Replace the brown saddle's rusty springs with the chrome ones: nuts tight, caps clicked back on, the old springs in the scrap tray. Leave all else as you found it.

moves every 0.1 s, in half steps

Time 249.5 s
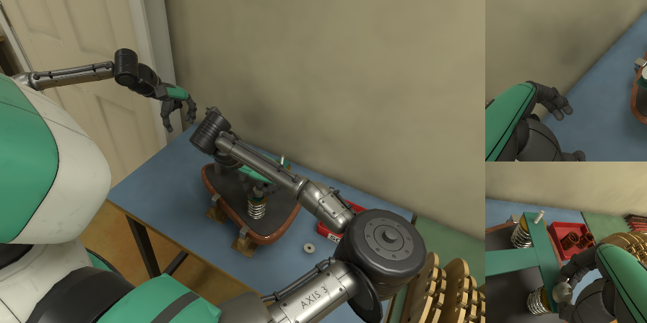C543 R513629374501600501598499519017t508532623i524563625m506564625r490543556l478542551e547584308 L461623428500600500429500429050t515486624i524421626m507421625r490460566l478461560e359585394

R496496500498546501500
R494496502500546500500
R493496503501546502500
R493496503501548502500t517522491i497485495m499489495
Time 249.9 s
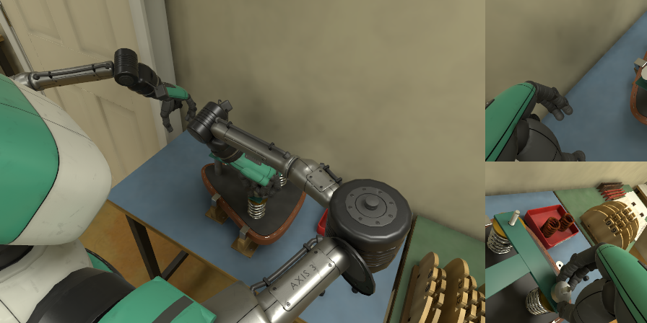C543 R513629373501600500599499486016t509533623i525565625m506563624r490543556l478542551e542576314 L461623428500600500429500429050t515486624i524421626m507421625r490460566l478461560e359585394

R493496505499548503500
R495496504499546503500t518521491i496483494
R495496504501546502500e473468519
R495498504501548502500e474468517
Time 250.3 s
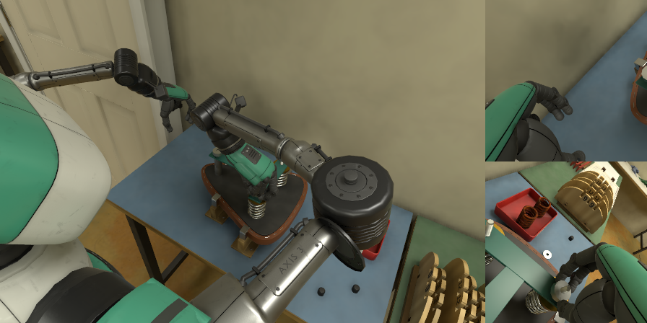C543 R513629373501600500589499455015t509534622i526566626m505562624r490543556l478542551e537569318 L461623428500600500429500429050t515486624i524421626m507421625r490460566l478461560e359584394

R495498504501548502500t518521492m500491497e472466517
R497496508501548502500i496481493m501495498e472470515 Le500498500
R497496510501546502500i497480493m501500500e465456514
R495498510501546504500e440424513
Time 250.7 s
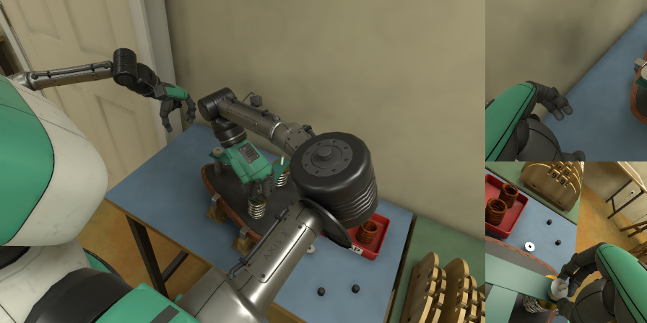C543 R512629373502600499569498428010t511536622i524567626m506555621r490543556l478542551e531562321 L460622428500600500429500429050t515486624i524421626m507421625r490460566l478461560e359584394

R495498510501546504500i497478492m500501501e419410512
R498496512503548501500t516516493i496479493m500497499e413424513
R501496513503544501500t506516494i497484495e421448512
R503496512503528503500e450472509
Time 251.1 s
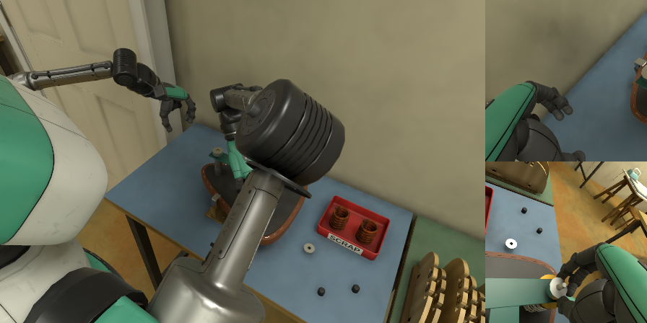C543 R512629373502600499543498410009t512538622i525569626m506555622r490543556l478542551e514547324 L460623428500600500429500429050t515486624i524421626m507421625r490460566l478461560e359584394

R501496508503512503500i497481494m500499499
hold
Rt509517494i496476493m500494498
Rt507513496i496482496m500495499
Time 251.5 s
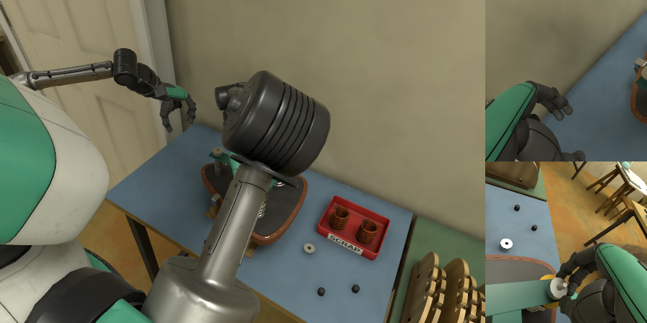C543 R512629373501600499538499407008t510539621i526569626m506555622r490543556l478542551e512545324 L460623428500600500429500429050t515486624i524421626m507421625r490460566l478461560e359584394

Rt502504499i498494499m500499500
R502496506501492504500t500499500i500501500m500503501
R501496504501456504500t500498499i500502499m500504500e531504486
R503498503503416501500i500503499m500504500e558510473
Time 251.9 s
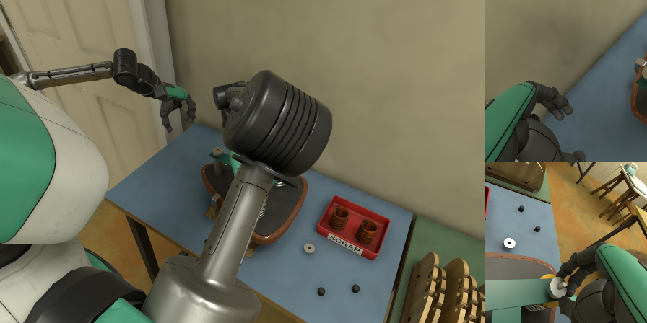C543 R512629373501600499548499412010t509538622i526572627m506555622r490543556l478542551e514545323 L460623428500600500429500429050t515486624i524421626m507421625r490460566l478461560e359584394

R505498502503394501500t500497500i500502499m500504500e565508464
R506498504503388501500t501492501i499503499m500510502r500499501l500499501
R507498506503388501500t503485502i498506499m501520503r500497503
R508498510503388501500t504486502m502526505r500498506l500499504
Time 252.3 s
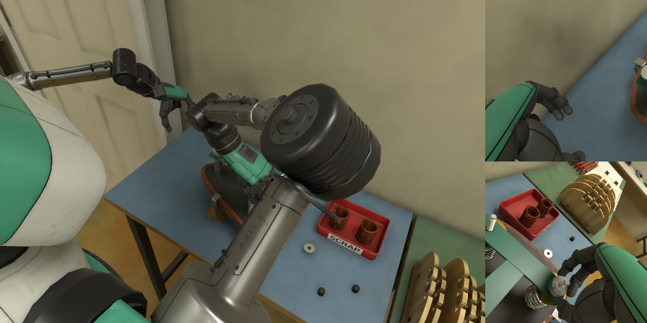C543 R512629373501600499592499462016t510533622i526576626m505554619r490542556l478541551e524544315 L460622428500600500429501429050t515486624i524421626m507421625r490460566l478461560e359584394

R511500513503386501500t504489502i498503499m502530506l501499503
R515498516503386501500i498500499m502534507r500500504l501499506
R517498521503386501500i499498500m503539509e561506416
R518496525503386501500i499496500m503544509r500500502l500499504e576534408
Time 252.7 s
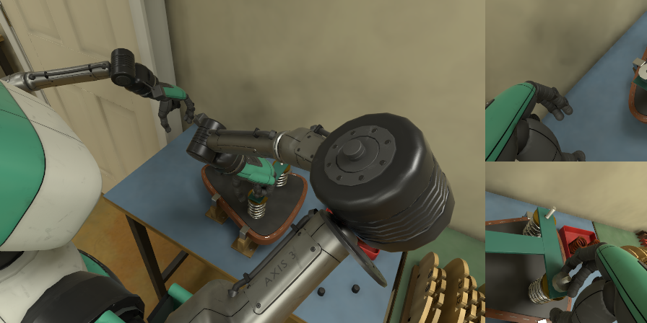C543 R511629370500600498588501548032t514520624i523582625m505552615r490540563l479539557e535543300 L460622427501600501429501430050t515486624i524421626m507421625r490460566l478461560e359584394

R517496528503386501500t501499500i500494500m504551510r500500502l500500502e588566401
R517496528504392500500i500493500m505554510r500500502e574574409
R515496526504430500500m505557511r500500502e540548443
R512498525504470499500i501495500m505562511
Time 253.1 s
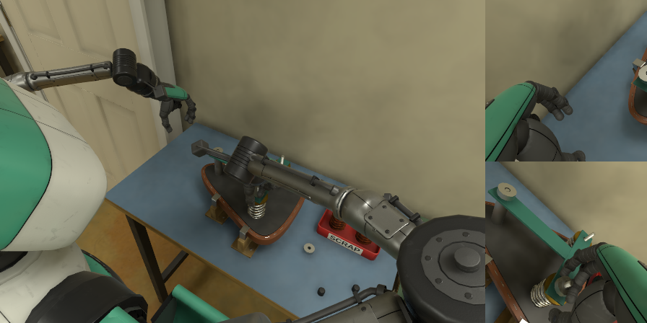C543 R512629370500600499539501592026t515519624i523577625m505544615r490540565l478539559e549555283 L461622427500600501429501430050t515486624i524421626m507421625r490460566l478461560e359584394

Rm505563511
Rm506563511
Rm505564511
hold
hold
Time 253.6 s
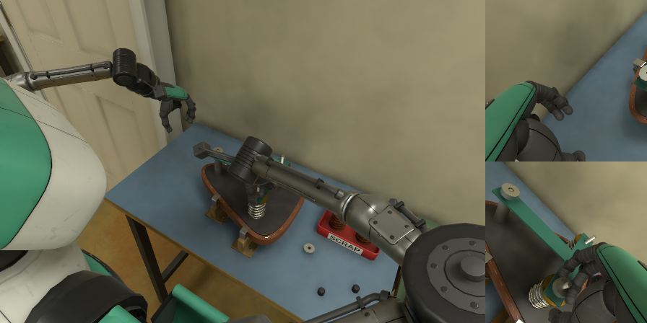C543 R512629371501600499536501593025t515519624i524576625m505543615r490540566l478539559e550555282 L460622427500600501429501429050t515486624i524421626m507421625r490460566l478461560e359584394

R502500527t500503500m504551513
R502500532t500509500i500499500m502522512
Rt500514500i500501500m501517511
Rt500513500i500501500m501517511
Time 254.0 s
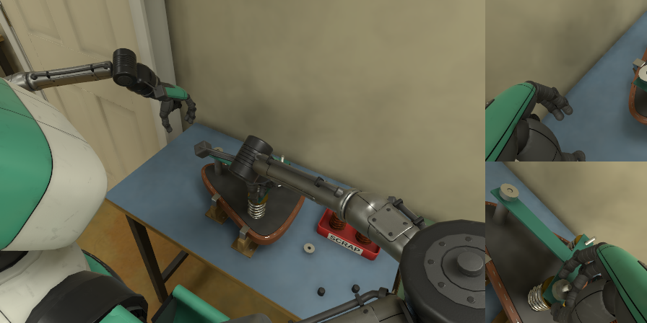C543 R513630372501600499536501593015t515526624i524575625m505539614r490540566l478539559e549555283 L460622427500600501429501429050t515486624i524421626m507421625r490460566l478461560e359584394

Rt500503500i500497500m501518511
Rt501511496i499490499m501512510r500500498l501500499
Rt502523491i499484498m501508508r500500497l501500497
R499496520501500502500t503531487i498483496m500505506
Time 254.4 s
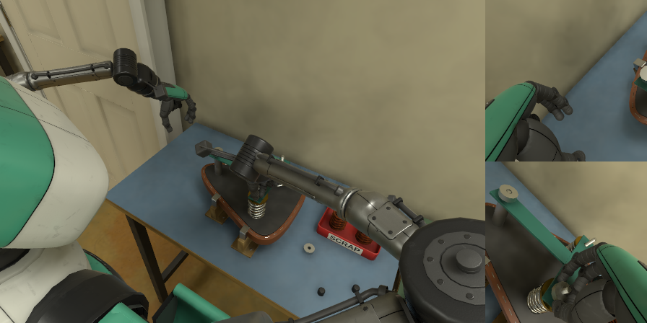C543 R513630373500600499536501593005t516531624i523566625m504535613r490540563l479539557e549555283 L460622427500600501429501429050t515486624i524421626m507421625r490460566l478461560e359584394

R497496519501516502500t503530487r500500497
R496496517502534499500t503534486i498486496m500503505r500500497l500500498
R496496517502544499500l500500498
R494496517503544501500r500500497l500501498
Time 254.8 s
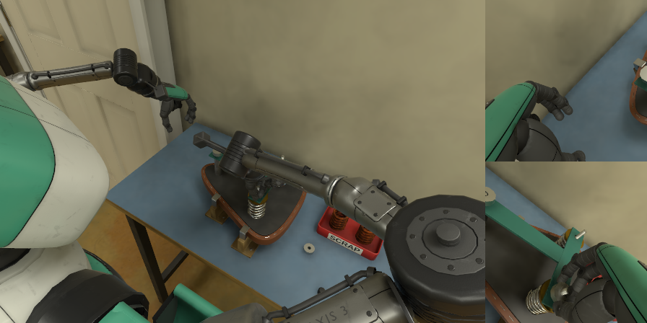C543 R513630373501600499558501582004t513530624i523564625m504534615r490540560l479540555e547554288 L461622428500600501429500429050t515486624i524421626m507421625r490460566l478461560e359584394

R493496516503534501500t504530488i499489497m501505505l500501498
R493496516503524501500t504524492i499494498m502508506r500501497l500501498e481486529
R495496515502518499500t504518495i499497499m502510508l500501498
R495498515502516499500t502514496i499498499m501512508l500501498
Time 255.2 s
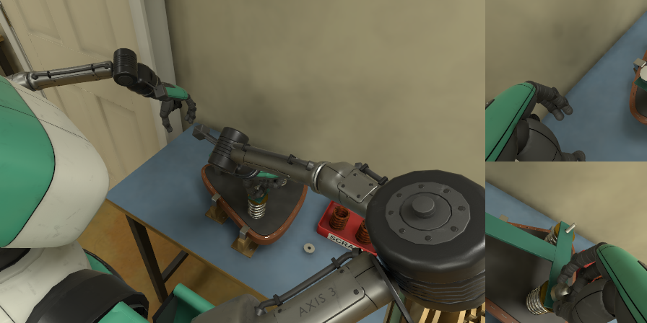C543 R513629373501600500571500570004t514530624i523565625m504534615r490541557l478541552e544551293 L460622427500600501429500429050t515486624i524421626m507421625r490460566l478461560e359584394

R495498515501514502500t502511497i500499500m501512509r500501499
R493498516501514502500t502510498i500499500m502513509
R494498517503516501500t502512496i500498499m501512508r499501499
R494498517503516501500t502516495i499496498m501510507r499501499
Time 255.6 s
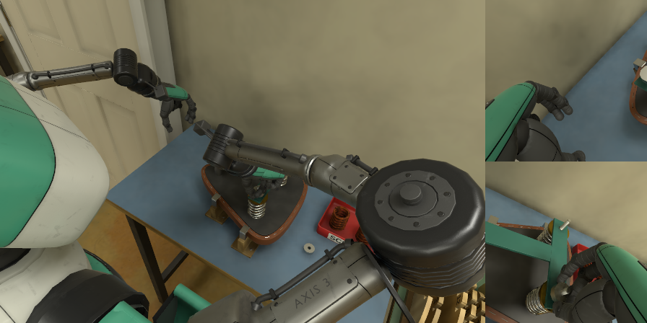C543 R513629373501600500579500562005t514530624i524565625m504534615r490542557l478542551e543551296 L461622427500600501429500429050t515486624i524421626m507421625r490460566l478461560e359584394

R493498516501516502500i499496499
R495498515501516502500t503519494i499494499m501509507r500501499
R497498514503514501500t503524492i499492498m501506505
R497500514503516501500t502524491i499491497
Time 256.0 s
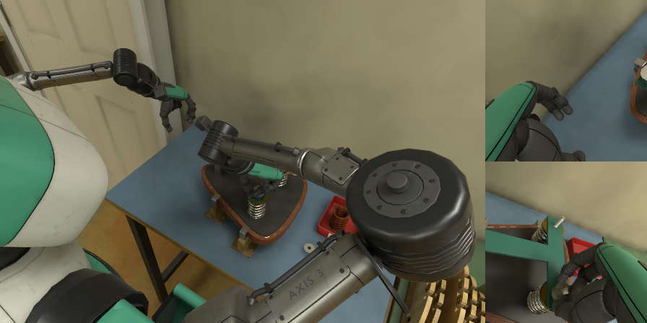C543 R513629373500600499585500553004t515531624i524565625m504535615r490543556l478542551e541550298 L460622428500600500429500429050t515486624i524421626m507421625r490460566l478461560e359584394

R495500515500528500500t502525491i499490497m501504504
R495500515500540500500t502523492i498491498m501505505e473494541
R495500515501546502500t503521493i498493498e471496541
R493500516501544502500t503519494m502507506e472498539
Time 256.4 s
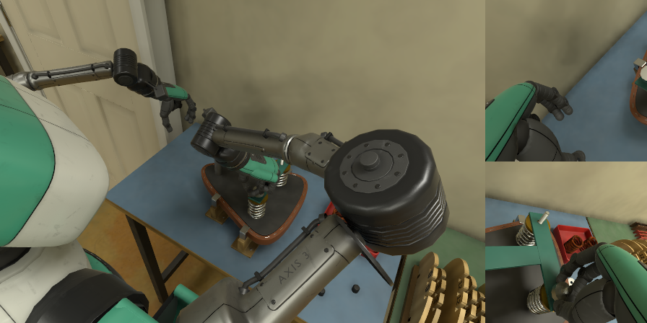C543 R513629373500600499595500530003t514532624i525565625m504535616r490543556l478542551e538549304 L461622428500600501429500429050t515486624i524421626m507421625r490460566l478461560e359584394

R495500515500534500500t503515496i498495499m501508507
R501502504500488500500t502513497i498495499
hold
hold
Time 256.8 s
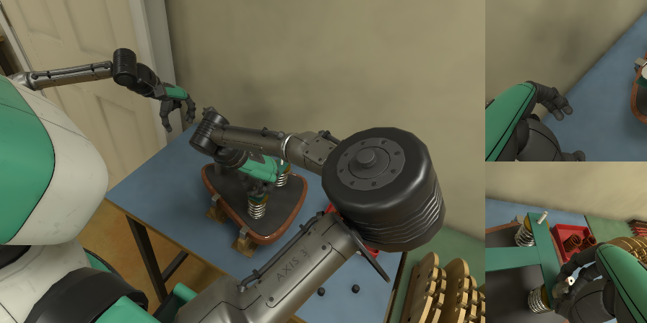C543 R513629373500600500596500527003t516533625i525567625m505535617r490543556l478542551e537549305 L460622428500600500429500429050t515486624i524421626m507421625r490460566l478461560e359584394

Rt500513496m501508506
hold
R501502504498506501500t499508498i499496499m501509507
R501502504498524501500t499506498i499497499m501510507
R501504504498540501500t499504498i499498499m501510507r500500502l501500501
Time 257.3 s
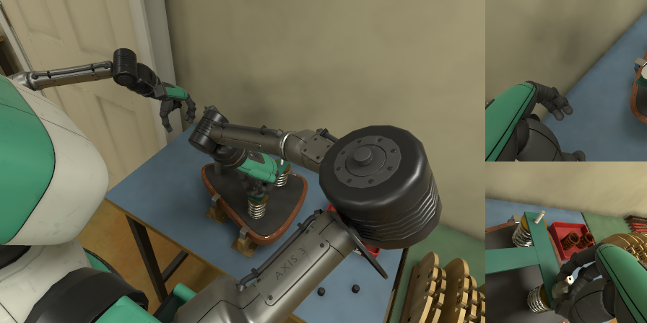C543 R513629373500600499598500520004t515533625i525567626m505536617r490543556l478542551e536550306 L460623428500600500429500429050t515486624i524421626m507421625r490460566l478461560e359584394

R500504504500546500500m501511507r500499503l501499502
R500504504500540500500t499505499i498496499r500499504l501499503e479504530
R500504504500522500500t499509498i498494499m501509506
Rt500514496i498492499m501506505r499500500
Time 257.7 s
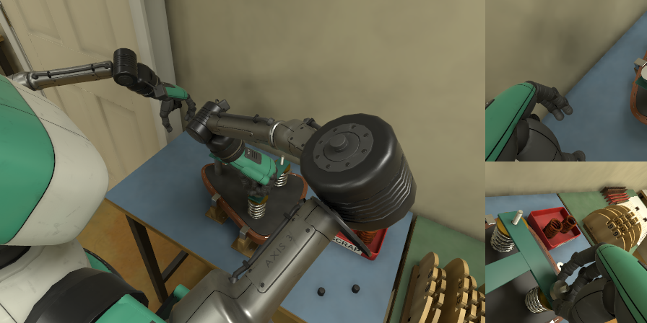C543 R513629373501600499600499494005t515532624i524568625m505536617r490542559l479541554e533550311 L460622428500600500429500429050t515486624i524421626m507421625r490460566l478461560e359584394

R500504506499502503500t500517495i499490498m501504504r500501498l500501499
Rt500514495i499491498m501505504l500500498
R500504506501500502500t500511496i499494498m501506504r500501497l500500498
Rt500507498i499496499m501504503r500500499
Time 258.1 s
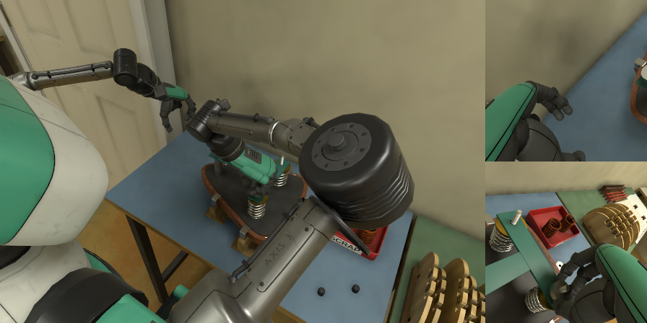C543 R513629373501600499600499493004t515533624i525567626m504536618r490542558l478541553e533550311 L460623428500600500429500429050t515486624i524421626m507421625r490460566l478461560e359584394

Rt500501500i500499500m500501501r500500501l500500501
R500502506501486502500t500499500i500501500m500501500
R500502506501454502500t500499500i500502500m500502501
R502500506501424502500t500499500i500503500m501504501e533494448
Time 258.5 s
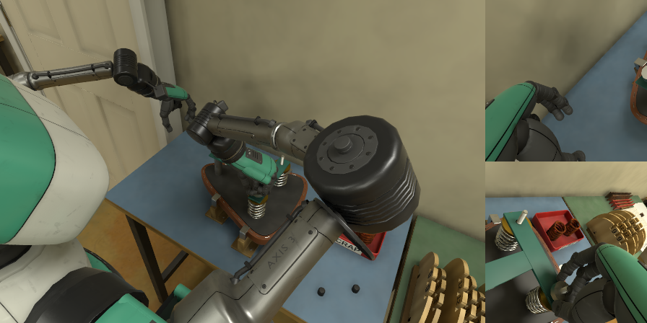C543 R513629373501600499600499500006t515531625i525568626m504536617r490542558l478541553e535550309 L460623428500600500429500429050t515486624i524421626m507421625r490460566l478461560e359584394

R502500506501412502500t500498500i500503500m501505502
R502500506501410502500t500494500i500506500m503518506r500500502l500500502
R500500504501408502500t499488499i499510500m503537508l501499504e547514423
R501500502501410502500t499486499i499510500m500541508r500497504
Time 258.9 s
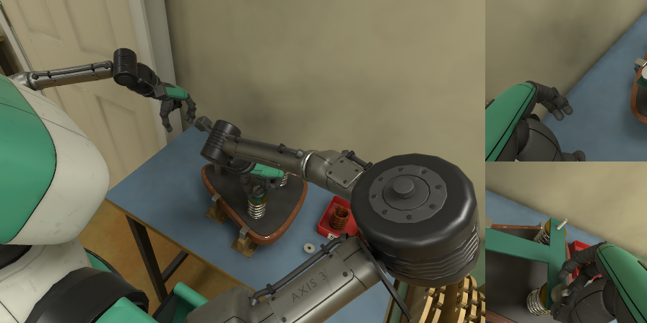C543 R513629373500600499577500564020t515524625i525575626m505544616r490542560l478541555e544551295 L460623428500600500429500429050t515486624i524421626m507421625r490460566l478461560e359584394

R503502503501410502500t500493500i499505500m500547507r500498504l501498503
R503508501501422502500t500499500i500500499m499538504l500499503e531530436
R498508501501456502500t501503500i500497500m500520503r500500502l500500502e516516464
Ri500496500m501493502r500500502
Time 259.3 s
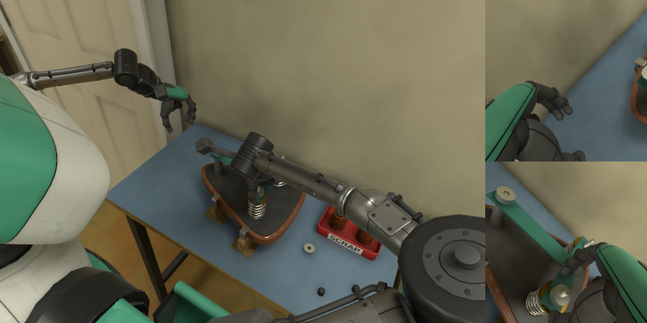C543 R513629374500600499537501593052t515517624i524580625m505590623r490540564l479539559e550556283 L460623428500600500429500429050t515486624i524421626m507421625r490460566l478461560e359584394

Ri500495500m501484502r500500502l500500501
Rm501486501
R497500499500498500500m500493500
R500500500m500497500
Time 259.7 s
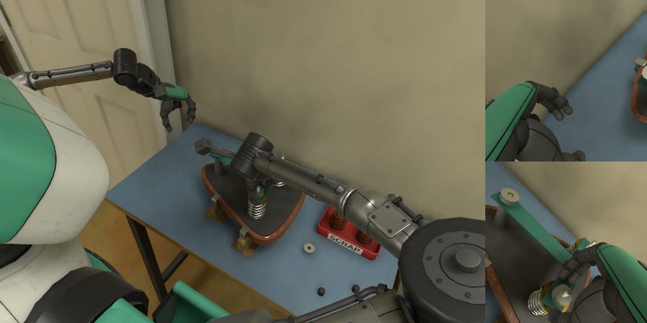C543 R512629373500600499535501594041t515519624i524574625m506576625r490540566l478539560e550556283 L460623428500600500429500429050t515486624i524421626m507421625r490460566l478461560e359584394

hold
hold
hold
R500500500t500501500i500499500m500498500
R501500502t500506500i500493500m500493500
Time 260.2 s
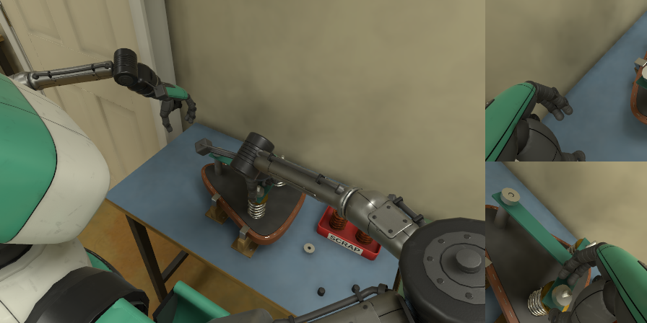C543 R512629374500600499534501594039t515520624i524574625m506573625r490540566l478539560e550556283 L460623428500600500429500429050t515486624i524421626m507421625r490460566l478461560e359584394

Rt500511500i500488500m500488500
Rt500511500i500488500m500488500
Rt500510500i500489500m500490500
Rt500498500i500495500m500499500
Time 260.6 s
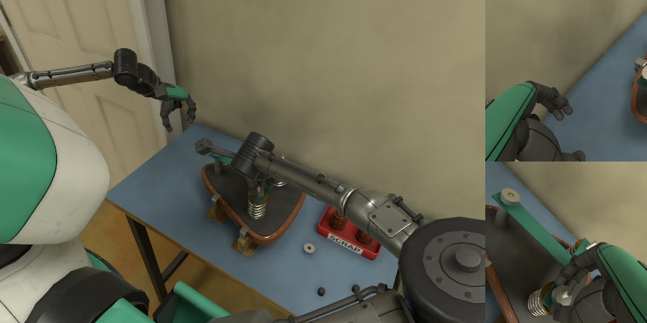C543 R512629374500600499534501594020t515527625i524561626m506563626r490540566l478539560e550556283 L460623428500600500429500429050t515486624i524421626m507421625r490460566l478461560e359584394

Rt500506498i499498499m500496498
R500502500500504500500t502519494i498493497m499490495r500500498l501500498
R498500501500520500500t502527491i498491496m499487494r500500497
R498498501500536500500t502525492l501500497
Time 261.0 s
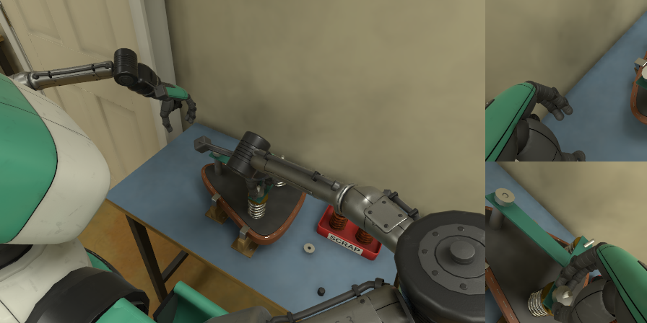C543 R512629374500600499543501590018t514528624i523560625m506563625r490540564l479539558e549555284 L460623428500600500429500429050t515486624i524421626m507421625r490460566l478461560e359584394

R498498501500546500500t503526491i498490496m500486494r500500497l501500497
R498498501500548500500t506529489i498489496m500484493r500500497e477480541
R497498499500548500500t508532488i498488496m499482492l501500498
R499498498500548500500t511534487m498480491r500500497l500500498
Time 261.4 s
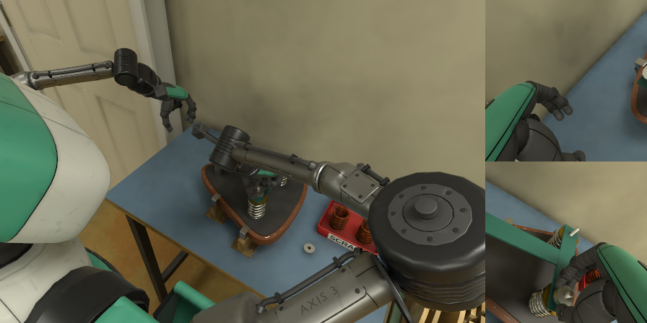C543 R512629374500600500571501571017t508529624i524558624m507565626r490540561l479539555e545552292 L460623428500600500429500429050t515486624i524421626m507421625r490460566l478461560e359584394

R499500498500548500500t513533486m498479490l500500498
R499498498499546498500t515532486i497489495r500501497l500500498e473486541
R499498496497536499500t517532487i497489495l500501498
R499500498500494500500t520531487m498477489
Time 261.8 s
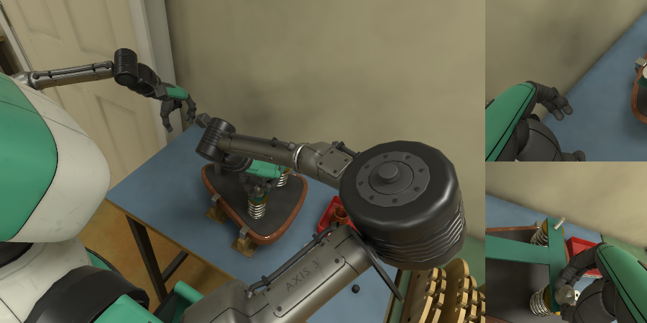C543 R512629374500600500587500550015t504531623i524557624m508566626r491540558l479539553e541550300 L460623428500600500429500429050t515486624i524421626m507421625r490460566l478461560e359584394

R501498497t522531487m497476489r499501498
R501498497
Rt521532486i496488495m495476488r499501499l500501499
Rm498477489r500502499
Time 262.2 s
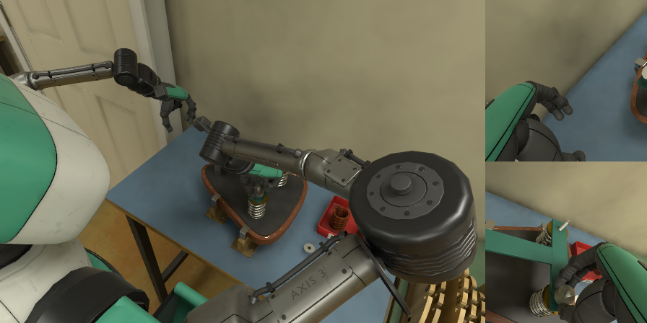C543 R512629374500600500582500558016t507530623i524558624m506565626r490541556l478541552e542551298 L460623428500600500429500429050t515486624i524421626m507421625r490460566l478461560e359584394

Rt517527490i497490496m499482492r500501499
Rt508511498i499496499m500493498r501500500
R500496500t500499500i501500500m501500500r500499500l500499501
Rt500499500i500501500m500501500
R500494500t501498500i500502500m500501500
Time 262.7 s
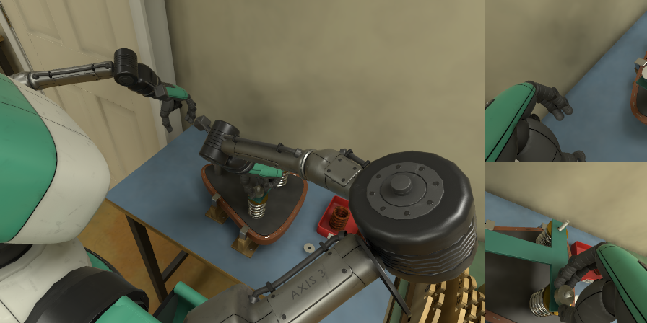C543 R512629374500600500582500557019t505528623i525558624m506567627r490542556l478540552e542551298 L460623428500600500429500429050t515486624i524421626m507421625r490460566l478461560e359584394

R499484498t501498500i500503500m500502500
R501470497t502495500i500506500m500504499r500500501
R501454497t505491500i499514500m500510498r500499504l500500503
R502444499500498500500t507492501m500507499r500499503l501499503
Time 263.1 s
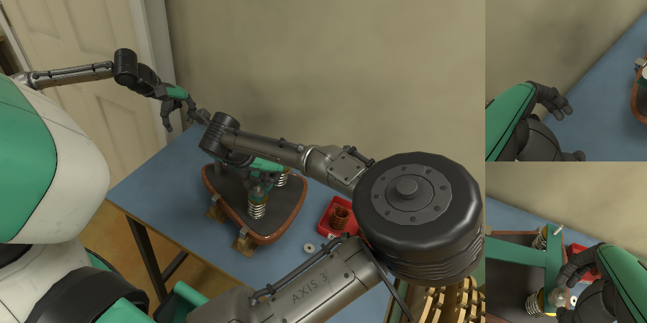C543 R513625374500600500582500557026t507525623i525563624m506570626r490541557l478540552e542549295 L460623428500600500429500429050t515486624i524421626m507421625r490460566l478461560e359584394

R513458495500492500500t506495501i499509501m500503500r500499506
R530482488500486500500t504499501l501498503
R550512480500478500500m500499500r500500504e532522440
R565534474500470500500t502501500r500501503l500500502e540538426
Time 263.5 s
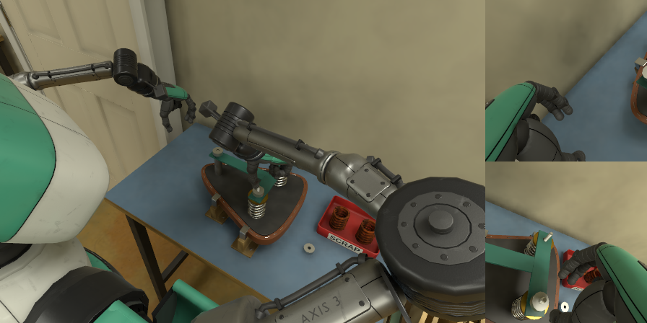C543 R518619372500600500576500565040t514519625i524574626m506574626r490540563l479538557e546551287 L460623428500600500429500429050t515486624i524421626m507421625r490460566l478461560e359584394

R573554472500464500500r500500502l500500502e547564417
R574566469500460500500r500500502e544586416
R572576470500460500500l501500501e536596417
R566578472500460500500l500501501e524594424
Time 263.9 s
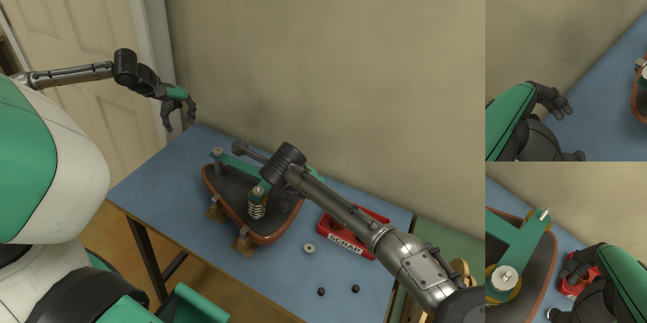C543 R533632366499600500555500583040t515520624i524574626m506574625r490540566l479538559e555567269 L460623428500600500429500429050t515486624i524421626m507421625r490460566l478461560e359584394

R561584474500460500500e512578433
R553586477499460498500
R542588481499462498500
R530582488502464499500e500534478
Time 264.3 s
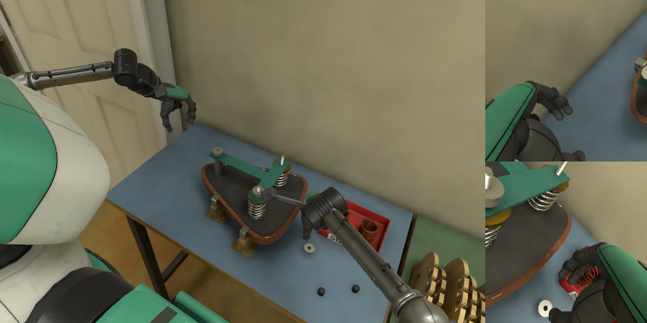C543 R543650362500600499529501596040t515520624i524574626m506574625r490540566l478539559e556579259 L460623428500600500429500429050t515486624i524421626m507421625r490460566l478461560e359584394

R519566493502472499500e501526491
R509544496500480500500
R502522499500490500500
hold
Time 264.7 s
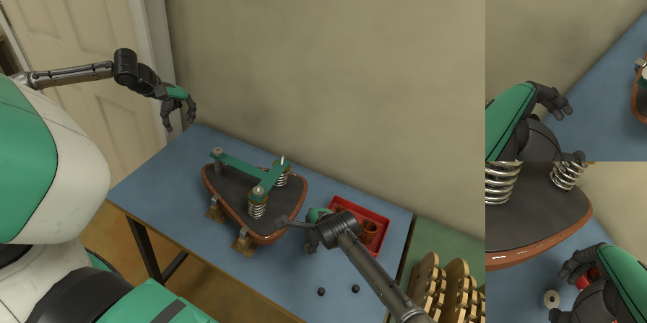C543 R546660361500600500514500599040t515520624i524574626m506574625r490540566l478539560e557583258 L460623428500600500429500429050t515486624i524421626m507421625r490460566l478461560e359584394

hold
hold
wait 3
R498498501
hold
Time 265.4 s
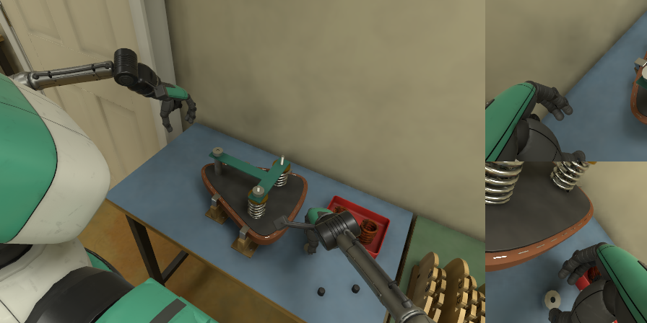C543 R546660361500600500514500599040t515520624i524574626m506574625r490540566l478539559e557583258 L460623428500600500429500429050t515486624i524421626m507421625r490460566l478461560e359584394

hold
hold
R499514496
R499528492500498500500e499520498
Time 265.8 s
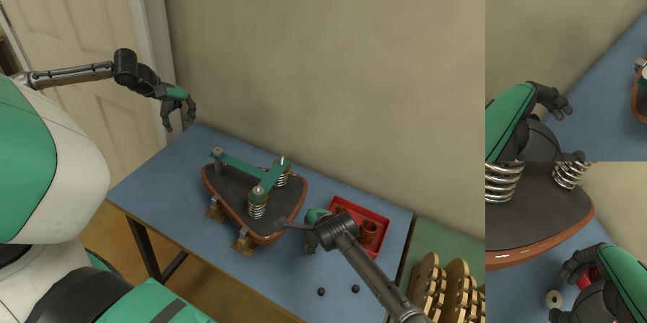C543 R546662361500600500514500599040t515520624i524574626m506574625r490540566l478539559e557583259 L460623428500600500429500429050t515486624i524421626m507421625r490460566l478461560e359584394

R500536494
R501530497
R500518500
hold
